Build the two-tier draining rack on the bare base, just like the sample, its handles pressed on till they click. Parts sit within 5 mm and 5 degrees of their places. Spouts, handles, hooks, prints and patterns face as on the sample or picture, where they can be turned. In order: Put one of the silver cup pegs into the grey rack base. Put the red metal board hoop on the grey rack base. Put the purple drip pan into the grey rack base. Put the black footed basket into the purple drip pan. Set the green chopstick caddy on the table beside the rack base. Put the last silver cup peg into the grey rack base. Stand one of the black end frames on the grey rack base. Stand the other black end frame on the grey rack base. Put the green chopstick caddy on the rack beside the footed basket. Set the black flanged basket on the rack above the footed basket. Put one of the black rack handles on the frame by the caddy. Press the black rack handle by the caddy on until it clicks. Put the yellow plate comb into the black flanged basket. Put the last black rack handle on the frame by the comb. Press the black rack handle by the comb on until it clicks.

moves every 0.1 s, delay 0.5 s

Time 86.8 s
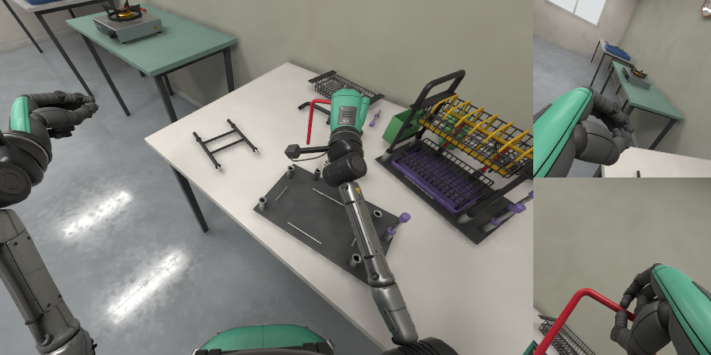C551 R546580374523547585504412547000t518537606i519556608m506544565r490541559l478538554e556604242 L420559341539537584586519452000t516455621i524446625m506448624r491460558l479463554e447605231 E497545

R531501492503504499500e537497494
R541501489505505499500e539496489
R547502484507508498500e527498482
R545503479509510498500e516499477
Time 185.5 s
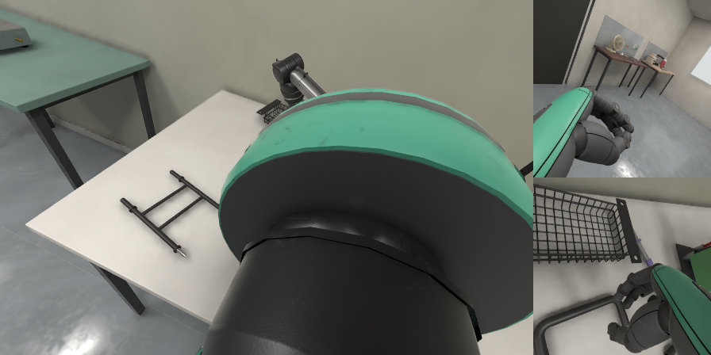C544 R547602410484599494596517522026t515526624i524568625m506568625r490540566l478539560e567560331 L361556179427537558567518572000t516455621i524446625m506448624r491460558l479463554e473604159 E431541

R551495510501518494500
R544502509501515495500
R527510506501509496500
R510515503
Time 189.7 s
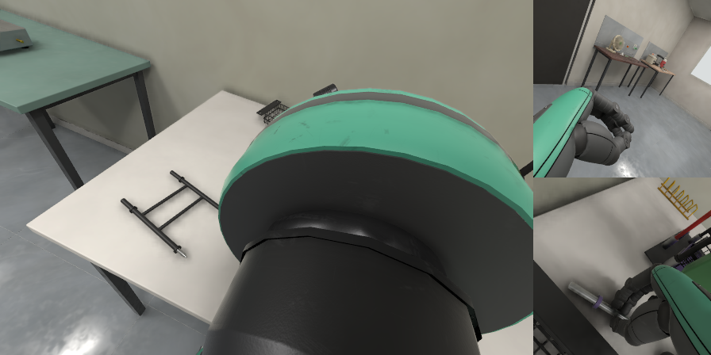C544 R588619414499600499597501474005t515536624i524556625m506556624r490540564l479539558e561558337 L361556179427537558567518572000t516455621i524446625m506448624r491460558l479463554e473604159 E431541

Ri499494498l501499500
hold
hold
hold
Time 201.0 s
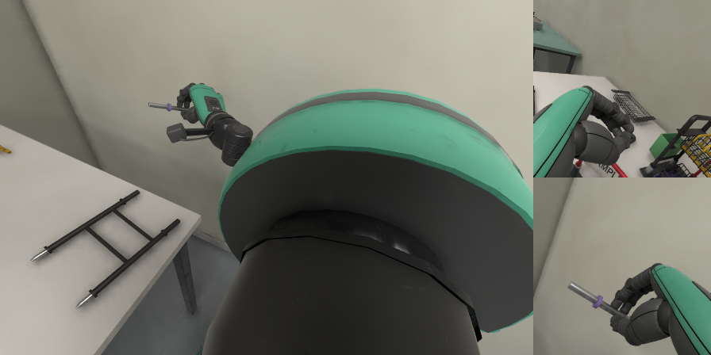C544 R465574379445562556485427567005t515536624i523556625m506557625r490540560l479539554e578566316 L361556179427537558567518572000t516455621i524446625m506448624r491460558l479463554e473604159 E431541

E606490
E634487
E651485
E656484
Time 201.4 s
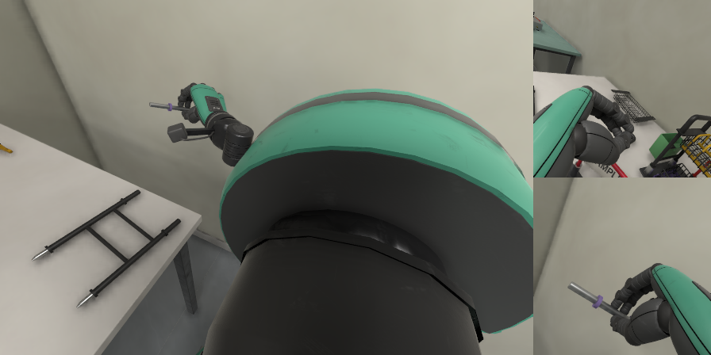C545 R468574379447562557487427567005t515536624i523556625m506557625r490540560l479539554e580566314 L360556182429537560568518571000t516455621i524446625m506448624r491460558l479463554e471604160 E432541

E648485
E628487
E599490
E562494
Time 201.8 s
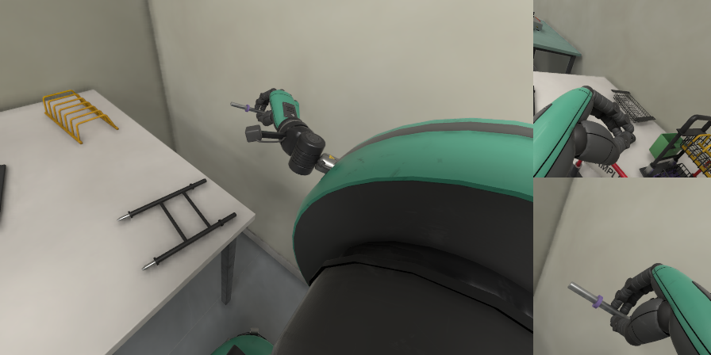C546 R533574378475562574516427567005t515536624i523556625m506557625r490540560l479539554e608565273 L353556244460537584591518536000t516455621i524446625m506448624r491460558l479463554e445603177 E457539

hold
hold
hold
hold
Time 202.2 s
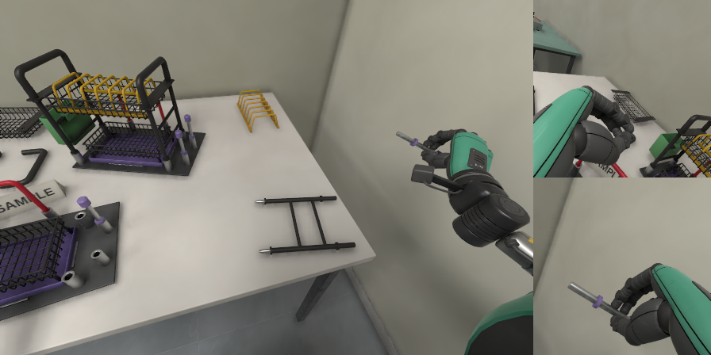C546 R605574340516562577548427549005t515536624i523556625m506557625r490540560l479539554e615565211 L381556315508537593597518484000t516455621i524446625m506448624r491460558l479463554e426603211 E488536

hold
hold
R491502504500499497500
R481504508500497493500
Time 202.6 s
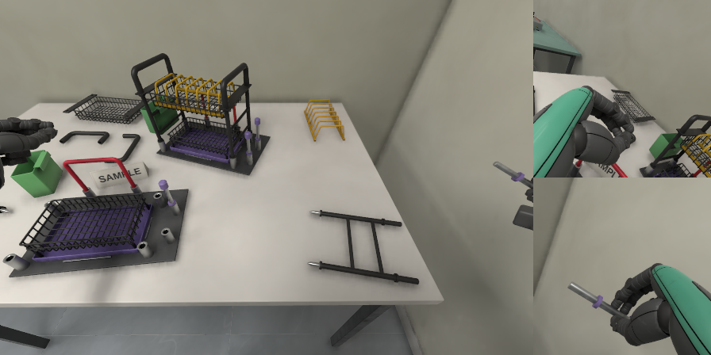C545 R626574315532562572557427538005t515536624i523556625m506557625r490540560l479539554e609566187 L402556338527537589592518465000t516455621i524446625m506448624r491460558l479463554e425604226 E500534

R467506513500495489500e507505516
R456508516500493486500e511504523
R448508515501492483500e512503529
R445507513500492482500e513502532
R444504510500492482500e511503534
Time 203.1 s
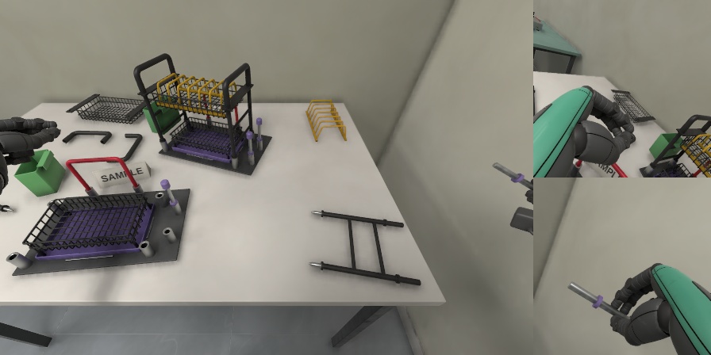C545 R623575316533561572553425539005t515536624i523556625m506557625r490540560l479539554e610567188 L403556338527537589592518464000t516455621i524446625m506448624r491460558l479463554e425604227 E500534

R444503508499492482500e506508534
R443503506499491482500e499514530
R442502504499491482500e492520525
R442502502499491482500e486525521
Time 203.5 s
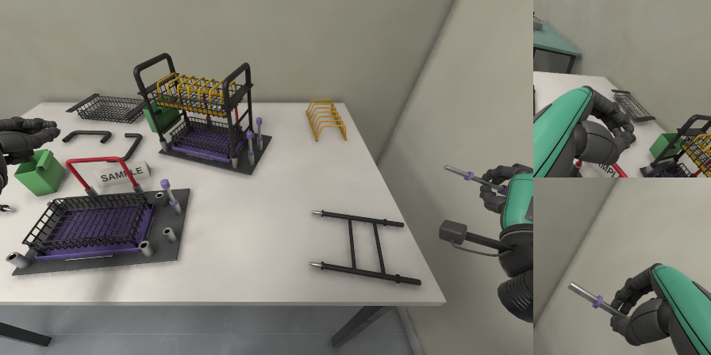C545 R603578323539553575531415544005t515536624i523556625m506557625r490540560l479539554e614568199 L402556338527537589592518464000t516455621i524446625m506448624r491460558l479463554e425604227 E500534

R442501500499491482500e482527518
R442501500499491482500e480526516
R442500499499491483500e478525516
R442501498500491482500e477523516
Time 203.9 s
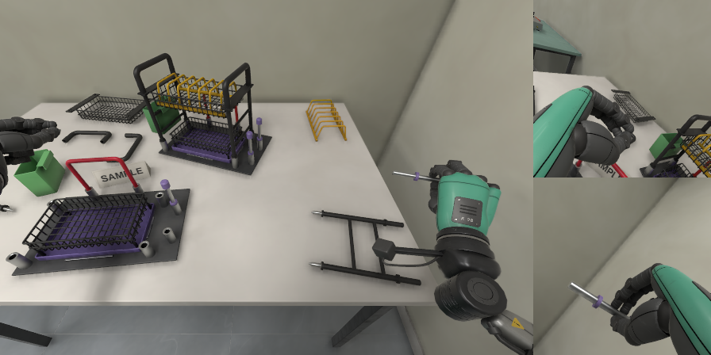C545 R583579326542545579507412547005t515536624i523556625m506557625r490540560l479539554e616571209 L403556338527537589592518464000t516455621i524446625m506448624r491460558l479463554e425604227 E500534

R442502497500491482500e476522515
R441501496499491482500e475520515
R441501495499491482500
R442502495499491482500
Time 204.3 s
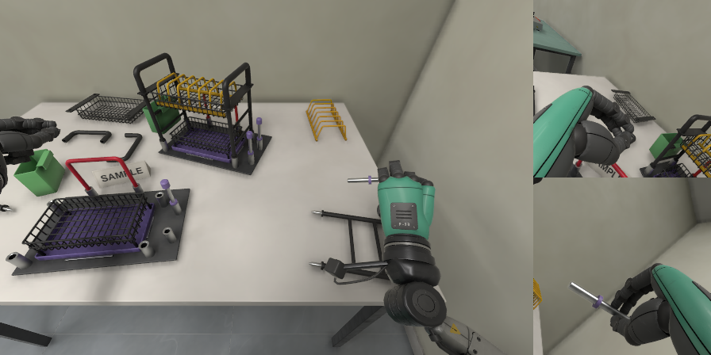C545 R556579327543534583476415547005t515536624i523556625m506557625r490540560l479539554e607585219 L403556338527537589592518464000t516455621i524446625m506448624r491460558l479463554e425604227 E500534

R442502495499491482500
R442502494499491482500
R442502493500490482500e472512517
R442502493500490482500e471510519
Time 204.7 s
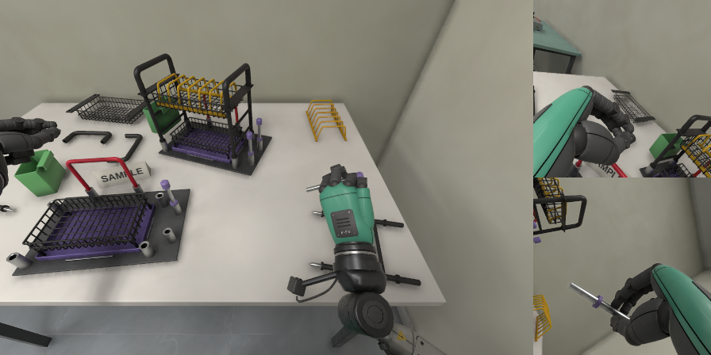C545 R532579326541524588450425544005t515536624i523556625m506557625r490540560l479539554e596594225 L403556338527537589592518464000t516455621i524446625m506448624r491460558l479463554e425604227 E500534

R442502493499491482500e469509519
R442502493499491482500
R442502492499491482500
R442503492499491482500
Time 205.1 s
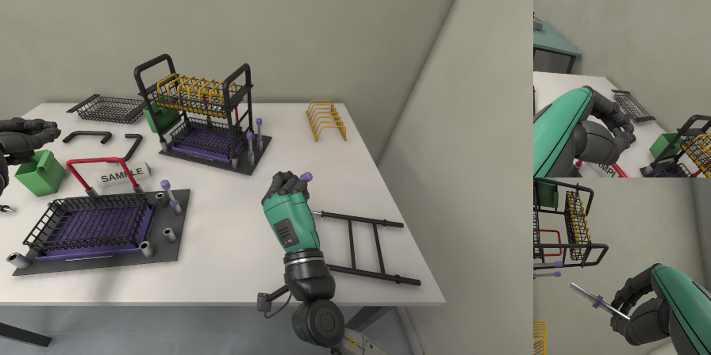C545 R508579324535515592428442537005t515536624i523556625m506557625r490540560l479539554e584600231 L403556338527537589592518464000t516455621i524446625m506448624r491460558l479463554e425604227 E500534

R442503492499491482500
R442502492500491482500e463499521
R443502492500491482500e463496521
R447506492499492483500e464494518
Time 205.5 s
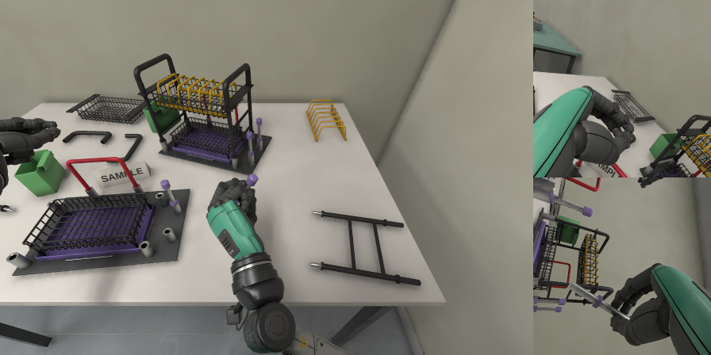C545 R487580321528508596413460529005t515536624i523556625m506557625r490540560l479539554e574603237 L403556338527537589592518464000t516455621i524446625m506448624r491460558l479463554e425604227 E500534

R454509493499493486500
R470515496499495491500
R487517499
R498512500
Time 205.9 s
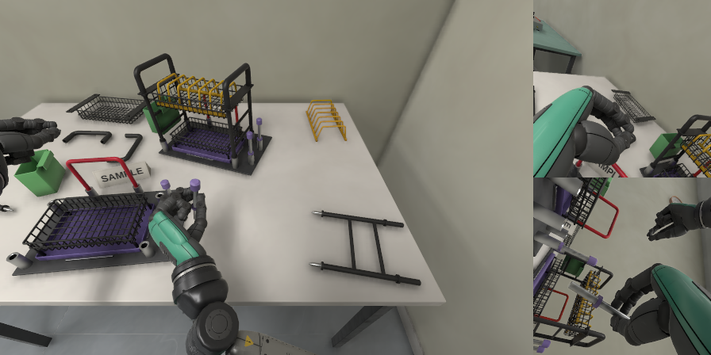C545 R461580318517501599402487517005t515536624i523556625m506557625r490540560l479539554e556603246 L403556338527537589592518464000t516455621i524446625m506448624r491460558l479463554e425604227 E500534

R500505500
R500501500499499500500
hold
hold
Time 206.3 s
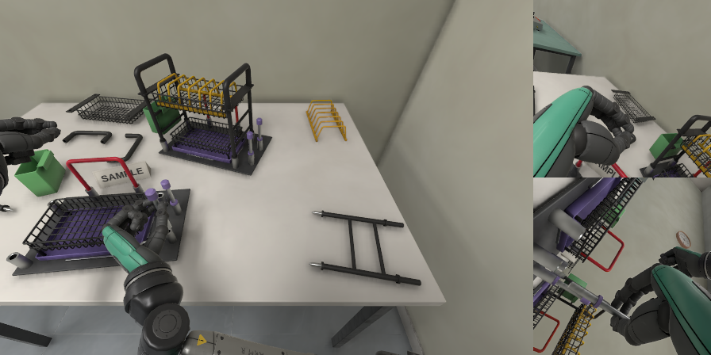C545 R448586316511500599401501511005t515536624i523556625m506557625r490540560l479539554e547602249 L403556338527537589592518464000t516455621i524446625m506448624r491460558l479463554e425604227 E500534

hold
R497500501500500501500
R494500503
R492501504501499501500e495497507
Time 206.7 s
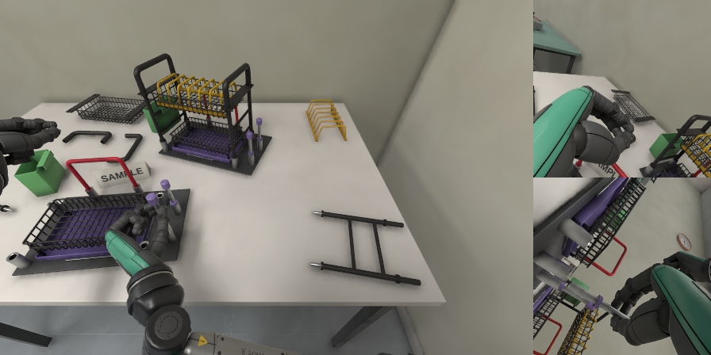C545 R448587316510501600400501510005t515536624i523556625m506557625r490540560l479539554e548602249 L403556338527537589592518464000t516455621i524446625m506448624r491460558l479463554e425604227 E500534

R493501504501499501500e498496510
Re499497507
hold
hold
hold
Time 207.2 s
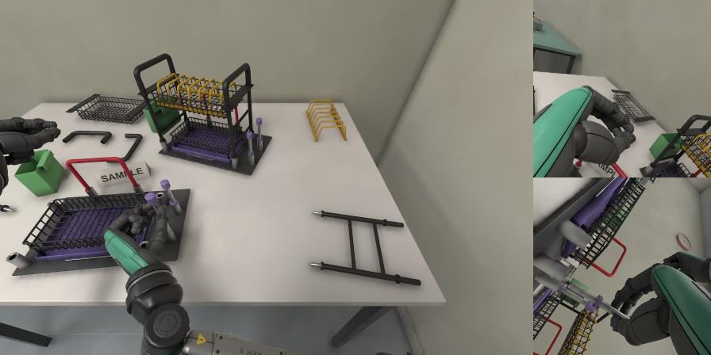C545 R446587317510501600400500510005t515536624i523556625m506557625r490540560l479539554e547601249 L403556338527537589592518464000t516455621i524446625m506448624r491460558l479463554e425604227 E500534

R500503500501500500500
R499506500
R500508500
R500508500
R500510500
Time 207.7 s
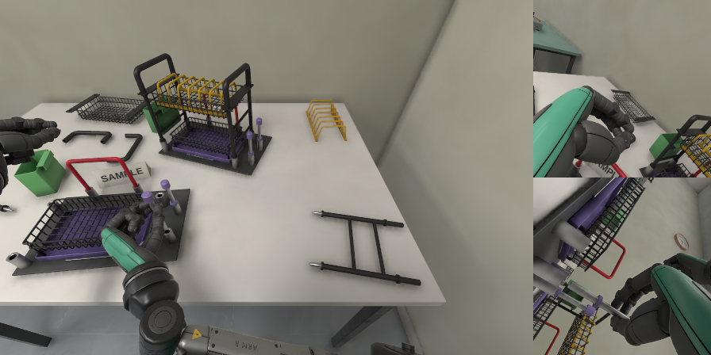C545 R445587318509500600400499509005t515536624i523556625m506557625r490540560l479539554e546600251 L403556338527537589592518464000t516455621i524446625m506448624r491460558l479463554e425604227 E500534

R500512499
R500514500
R500516500
R500516500
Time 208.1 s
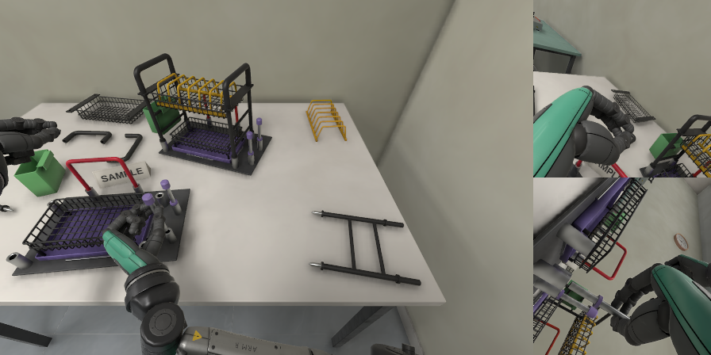C545 R444589318509499600400499509005t515536624i523556625m506557625r490540560l479539554e546601251 L403556338527537589592518464000t516455621i524446625m506448624r491460558l479463554e425604227 E500534

R500515499
R500509500
hold
hold
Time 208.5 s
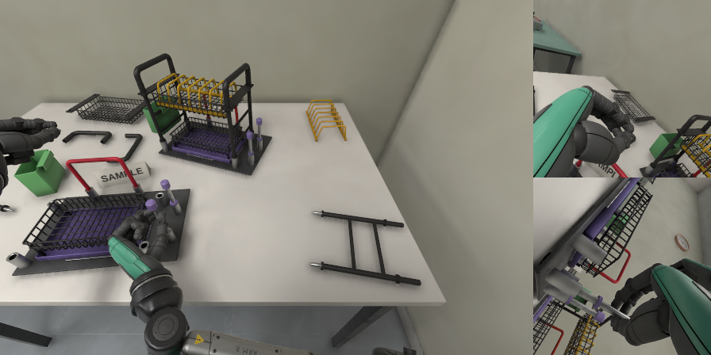C545 R444594318509499600400499509005t515536624i523556625m506557625r490540560l479539554e547601250 L403556338527537589592518464000t516455621i524446625m506448624r491460558l479463554e425604227 E500534

hold
Rt501506498i499497499m500497499
Rt499500500i500499500m500499500
Rt500499500i500501500m500501500
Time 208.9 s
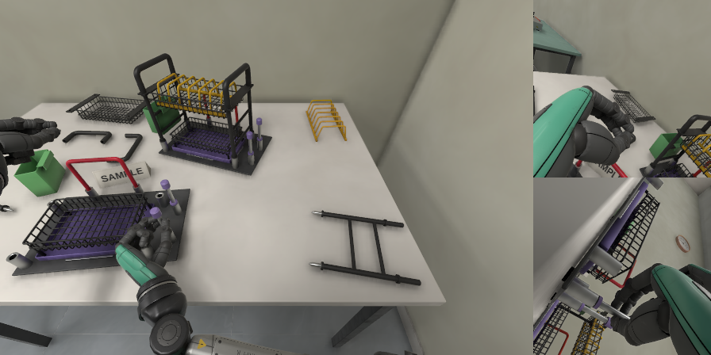C545 R444600318509499600400499509005t514536624i523556625m506557625r490540560l479539554e547601249 L403556338527537589592518464000t516455621i524446625m506448624r491460558l479463554e425604227 E500534

Rt500499500i500502500m500502500
Rt500498500i500503500m500503500
Rt500498500i500503500m500503500
Rt501493500i500508500m500508500r500500502l500500502
Rl500500503
Rt501495500i500506500
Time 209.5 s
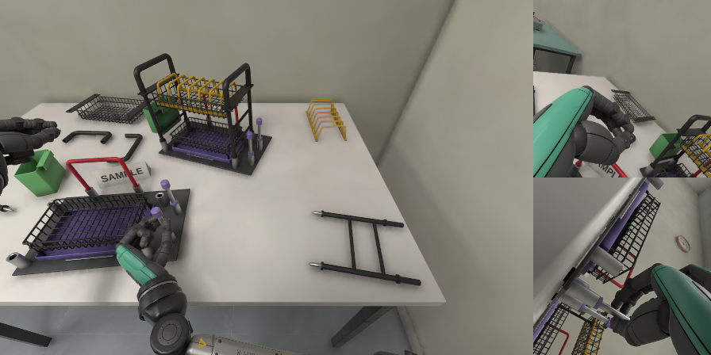C545 R444600318509499600400499509007t514535624i523557625m506557625r490540560l479539554e547601249 L403556338527537589592518464000t516455621i524446625m506448624r491460558l479463554e425604227 E500534

Rm500502500r500500502l500501503
Rr500500502l500500502
Rr500500502
Rr500500502l500500501
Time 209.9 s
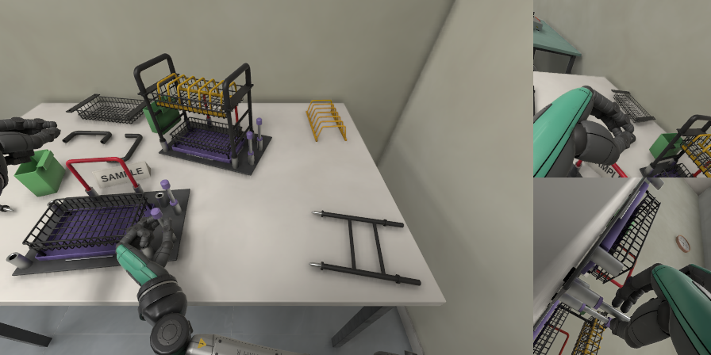C545 R444600318509499600400499509015t514532624i523561625m506562625r490540560l479539555e547601249 L403556338527537589592518464000t516455621i524446625m506448624r491460558l479463554e425604227 E500534

Rr500500502
Rr500500502
hold
hold
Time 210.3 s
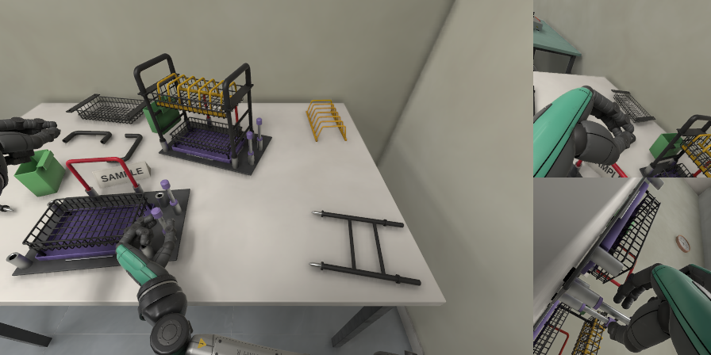C545 R444600318509499600400499509025t515527624i523567625m506567625r490540563l479539559e547601249 L403556338527537589592518464000t516455621i524446625m506448624r491460558l479463554e425604227 E500534

Lt500503501i500499500m500498500r500500503l500500501
Lt499507502i500498500m501496501r500500504l500499504
Lt499513503i500493500m501491502r500501504
Lt499518502i500491500m500486501r500501503
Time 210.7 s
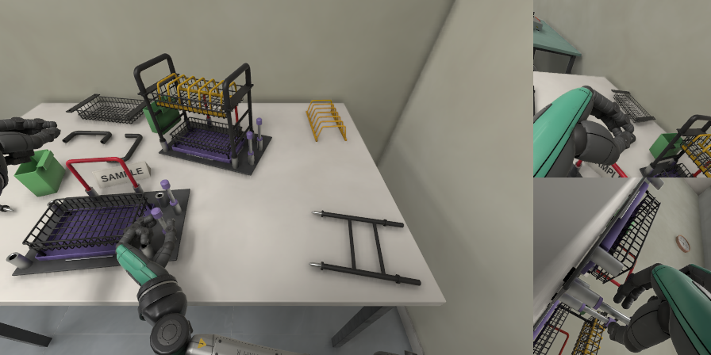C545 R444600318509499600400499509025t515527624i523567625m506567625r490540565l478539559e547601249 L403556338527537589592518464000t516455621i524446625m506448624r491460558l479463554e425604227 E500534

Lt500520501i500488500
Lt500520501i500486500m500487500r500500502l500500501
Lt500519501i500483501m500486501
Lt500518500i500478500m500482501r499500502l500499501
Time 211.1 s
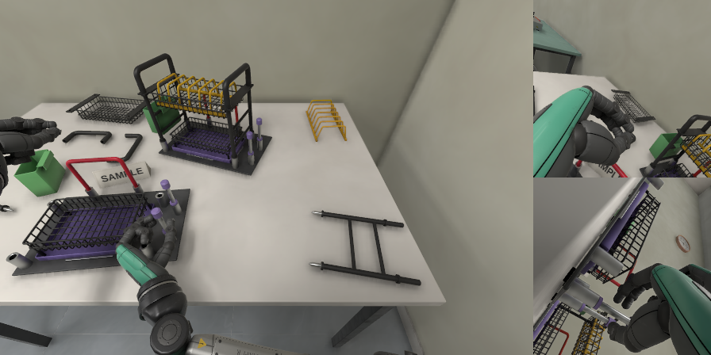C545 R444600318509499600400499509025t515527624i523567625m506567625r490540566l478539559e547601249 L403556338527537589592518464000t516457622i524445625m506446624r491460560l479463555e425604227 E500534

Lt500517500i500480500m500479500l500499501
Lt500517499i500480499m500481500r500499501
Lt500515499i500485500m500480500r500499501
Lt500510499m500486500
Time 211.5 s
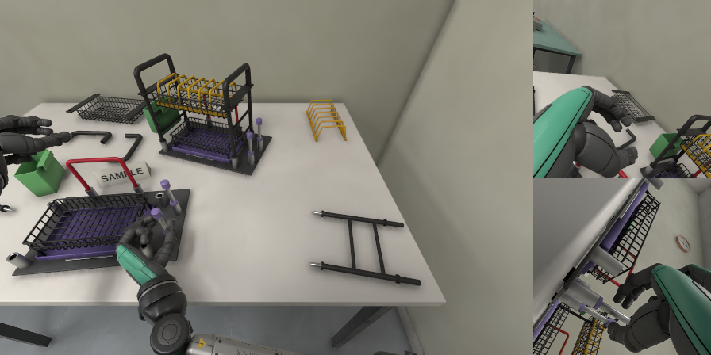C545 R444600318509499600400499509025t515527624i523567625m506567625r490540566l478539559e547601249 L403556338527537589592518464033t515480624i524432625m506432625r491461564l479462558e425604227 E500534

Lt500505499
Li500497499m500497499
R500500495 L503501500499501500500t500494501i500507500m500505499
R499499486 L509503501498504501500t500488501i500513500m500512499
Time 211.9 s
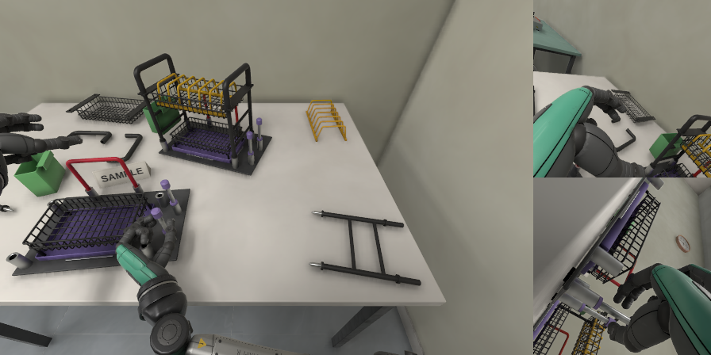C545 R444600318509499600400499509025t515527624i523567625m506567625r490540566l478539559e547601249 L403556338527537589592518464080t515502625i524406626m506408626r490460565l479461559e425604227 E500534

R501497476500500502500 L519506502496508502500i500513500m500512500
R506494470500500504500 L528509503495513503500t500488500i500512500m500513500
R515489475499501509500 L535511504493516504500t500488500i500513500m500513500
R525482490498502514500e521503494 L538513504493517504500t500487500i500513500m500512500
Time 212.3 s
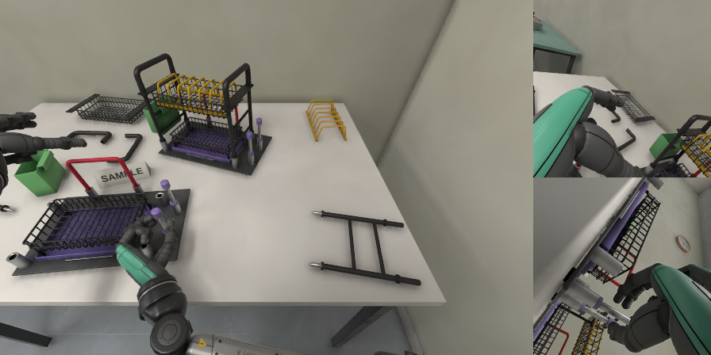C545 R444600318509499600400499509025t515527624i523567625m506567625r490540566l478539559e547601249 L403556338527537589592518464096t515512623i524397625m506394626r490460566l478461559e425604227 E500534

R533477503498503518500 L539513503493518505500t500488500i500512500m500512500
R536475509498504519500 L539512501494518505500t500489500i500512500m500512500
R537476509498504519500 L540511498495519506500t500490500i500510500m500512500
R537477509498503519500 L540510496496519506500t500491500i500505500m500510500e483492499
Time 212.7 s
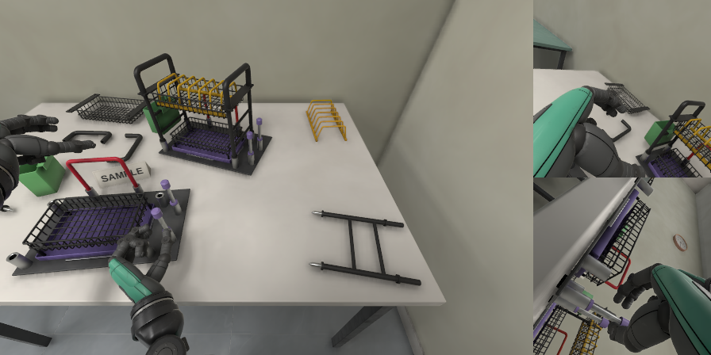C545 R446598308509500600400496509025t515527624i523567625m506567625r490540566l478539559e550604243 L412559339537543582585519451071t515497624i524413625m506410625r490460566l478461559e421603225 E500534

R537478509498503519500 L540510495496519506500t500492500i500503500m500504500e483492501
R537479510498504520500 L539509495497518506500t500497500m500503500e485492503
R537480510498504520500 L539509494498518506500i500501500m500501500e487493505
R537480510498504519500 L538509492499518507500t501496499i500503500m500504500r500500499l500500499
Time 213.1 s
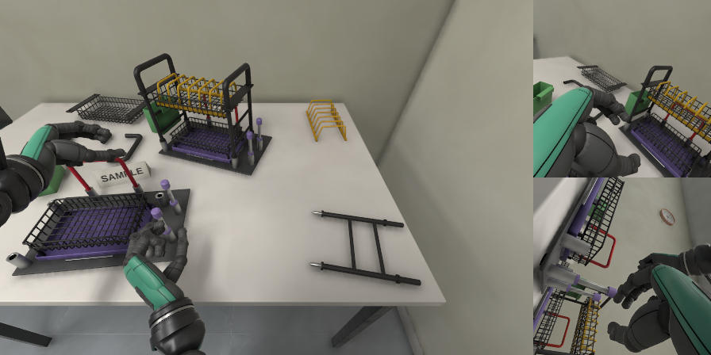C545 R459590309512506599405472513025t515527624i523567625m506567625r490540566l478539559e561604242 L428565339552553567570519431040t515482624i524429625m506425625r490460566l478461559e415600225 E500534

R537481510497504519500 L537509491499519507500t500498500i500500501m500501500r500501500l501500500
R538482510497503519500 L537508492499519507500t500496499i500502499m500501499r500500499
R538483510498503519500 L536508493500518507500t500501500i500499500m500499500r500500501l500500501
R538483510498504519500e520493495 L536508494501518508500t500501500
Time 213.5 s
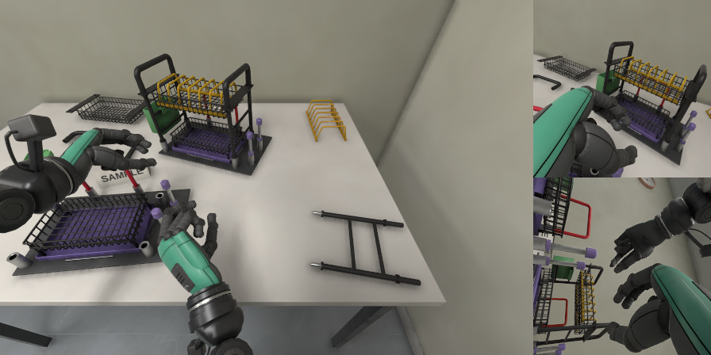C545 R474582312514512598417447519025t515527624i523567625m506567625r490540566l478539559e571603240 L445569336562561549548520414026t515474625i524434625m506432625r490460566l478461559e409598226 E500534

R537484510498504520500e518494495 L535509494501518508500
R536486511498504519500e517494495 L534509495502518507500
R535489512497503519500 L533509495502518507500
R535489514497503519500 L533508496503518507500
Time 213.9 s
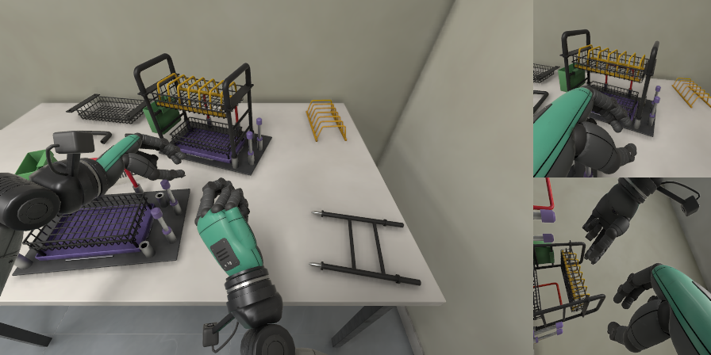C545 R488575316514519597432430524025t515527624i523567625m506567625r490540566l478539559e577601238 L458573333566567534525523406022t515472624i524435626m506434625r490460566l479461559e406595229 E500534

R535490515498504519500 L532508496503518508500
R535491515498504519500 L532509495503518508500
R535493516498504519500 L532509495503518508500
R536494517497503519500 L532509495504517507500
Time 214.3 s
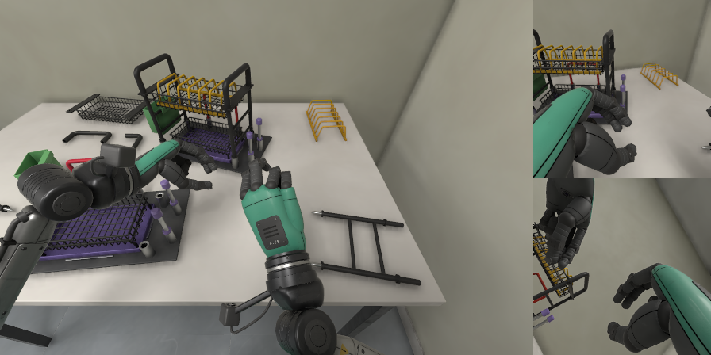C545 R503569320513526596455415529025t515527624i523567625m506567625r490540566l478539559e586599235 L473577330565574518498526403024t515473624i524434626m506434625r490460566l478461560e403593235 E500534

R536495517497503519500e512493497 L531509495504517507500
R536494518498503519500e511493498 L531509495504517507500
R537495518498504519500e509494497 L531508495505518507500
R539495517497504519500 L531508495505518507500
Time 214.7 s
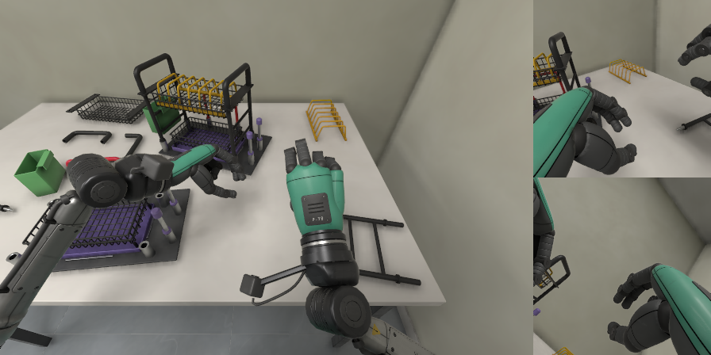C545 R519565326509532594484407534025t515527624i523567625m506567625r490540566l478539559e592596232 L487581327558581504468528410024t515473624i524434626m506434625r490460566l478461560e405591247 E500534

R540494515497504519500 L530509495505517507500
R540493513497503519500 L530509495505517507500
R541494512498503519500e510493493 L530509495505517508500
R541493511498504519500e511492494 L530509495505517508500
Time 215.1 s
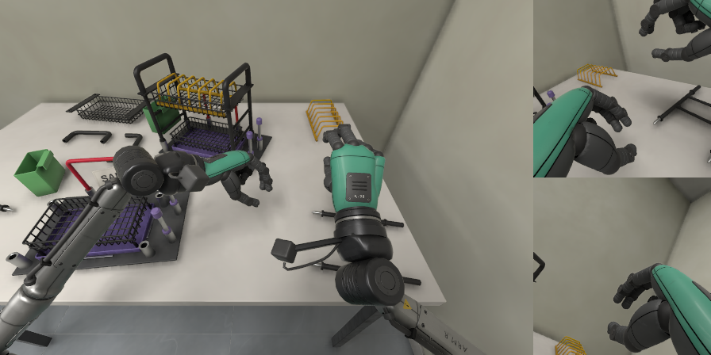C545 R534563333503537593511408536025t515527624i523567625m506567625r490540566l478539559e597593231 L500585325549587496444528422024t515473624i524434626m506434625r490460566l478461560e410590256 E500534

R542494509497504519500 L530509495506517507500
R541493506497503519500 L530509495506517507500
R540494504497503519500 L529509494505517507500
R539493502497504519500 L529509495505517507500
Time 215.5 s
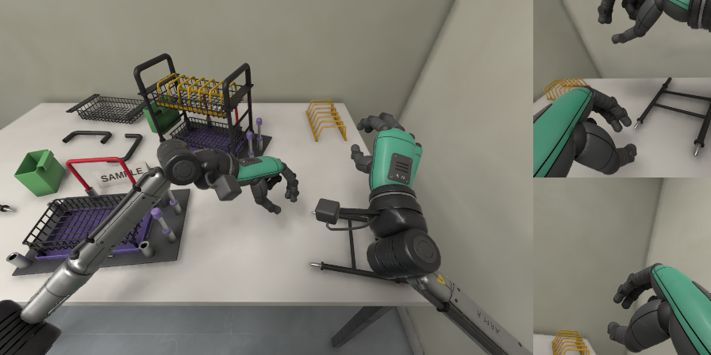C545 R550561339497541591537416539025t515527624i523567625m506567625r490540566l478539559e601590228 L512589322538592491424526441024t515473624i524434626m506434625r490460566l478461560e418588266 E500534

R539494501497504519500e506495491 L529509496506517507500
R538495501497504519500e506495492 L529510495506518507500
R537497501497503519500e504496492 L530510495506518507500
R536498501497503519500e501498493 L529510495505517507500
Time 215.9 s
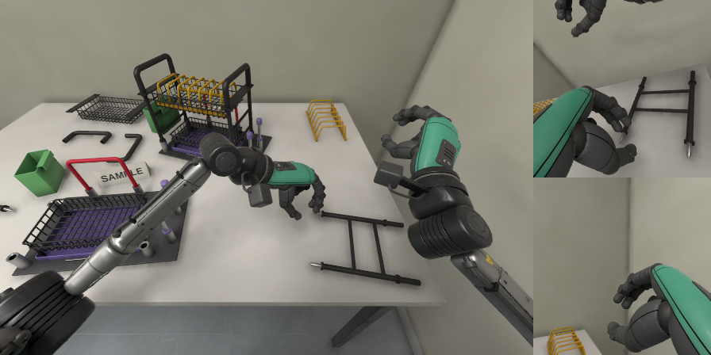C545 R565559342490541590558428539025t515527624i523567625m506567625r490540566l478539559e604588225 L522593321527596491411522460024t515473624i524434626m506434625r490460566l478461560e425586272 E500534

R534499500497503518500e501499495 L528509496505516506500
R531499500498504517500e501499496 L526508496505515506500
R525500500498503514500 L522507497504513505500
R519499500498502511500 L517504498504510504500
